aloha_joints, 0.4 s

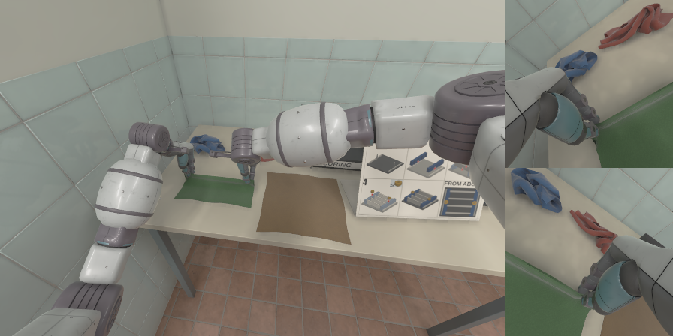R joints 120 17 -113 95 53 -67 97, 777 83 58, -1 0 -100, 100 -8 -1, 0, tips 19 47 153, 33 60 154, 6 63 154. L joints 53 22 -3 100 24 -90 4, 794 328 59, -2 0 -100, -100 6 2, 0, tips 23 -46 154, 34 -64 155, 6 -61 153. Torso joints 460. Base. Head 6 40. Camera 211 8 588, 76 7 -64, 10 -100 0
[0.933, 0.392, -0.054, 1.741, 0.413, -1.569, 0.065, 0.00, 0.023, -0.046, 0.154, 0.034, -0.064, 0.155, 0.006, -0.061, 0.153, 2.093, 0.296, -1.979, 1.662, 0.926, -1.170, 1.691, 0.00, 0.019, 0.047, 0.153, 0.033, 0.060, 0.154, 0.006, 0.063, 0.154, 0.460, 0.000, 0.000, 0.000, 0.098, 0.699]

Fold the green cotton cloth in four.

[0.961, 0.374, -0.076, 1.632, 0.395, -1.485, 0.041, 0.00, 0.024, -0.078, 0.142, 0.028, -0.042, 0.146, 0.006, -0.054, 0.149, 2.049, 0.271, -1.984, 1.553, 0.912, -1.113, 1.644, 0.00, 0.025, 0.075, 0.142, 0.028, 0.043, 0.147, 0.007, 0.056, 0.150, 0.460, 0.000, 0.000, 0.000, 0.098, 0.700]
